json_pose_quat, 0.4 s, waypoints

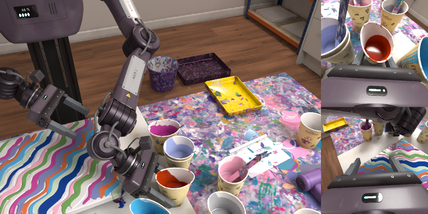R 474 39 109, 42 74 -53, 87 -50 0, 86. L 720 216 27, 46 66 -60, 82 -57 0, 55. Camera 1120 35 669, -72 27 -64, 35 94 0
{"right": {"position": [0.474, 0.039, 0.109], "rotation": [0.243, -0.757, -0.437, -0.420], "gripper": 0.086}, "left": {"position": [0.720, 0.216, 0.027], "rotation": [0.207, -0.792, -0.413, -0.398], "gripper": 0.055}}

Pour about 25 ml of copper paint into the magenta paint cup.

{"right": {"position": [0.474, 0.038, 0.109]}, "left": {"position": [0.720, 0.213, 0.029], "rotation": [0.207, -0.793, -0.414, -0.396], "gripper": 0.050}}
